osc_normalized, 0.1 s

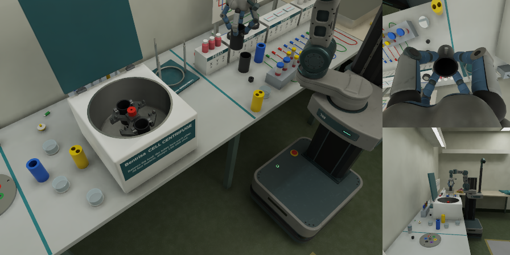R 252 -456 355, 0 0 -100, 54 -84 0, 52, tips 0 -36 156, 35 0 156, 0 34 156, -35 0 157. Base. Camera 1082 302 1053, -39 -51 -77, -79 62 -1

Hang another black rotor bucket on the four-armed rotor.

[0.041, -0.003, -0.027, 0.000, 0.000, 0.008, 0.54, 0.000, 0.000, 0.000, 0.000, 0.000, 0.000, 0.000, 0.000, 0.000, 0.000, 0.000, 0.000, 0.000, 0.000, 0.000]
